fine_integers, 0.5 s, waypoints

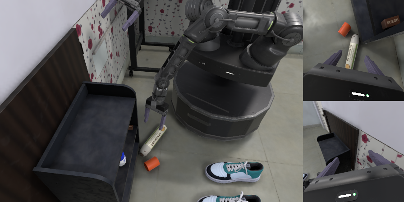R 414 -430 660, 86 -11 -50, 1 -97 23, 110. L 461 -183 180, 26 1 -97, 3 -100 0, 84. Camera 1014 201 1027, -57 -41 -71, -58 81 0
41445,-43050,66033,25552,1782,14545,11000,46143,-18305,18009,-31120,-515,-4063,8400

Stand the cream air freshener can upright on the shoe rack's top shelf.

41457,-43084,61918,25540,1790,14548,11000,46129,-18280,13945,-31122,-520,-4070,8400
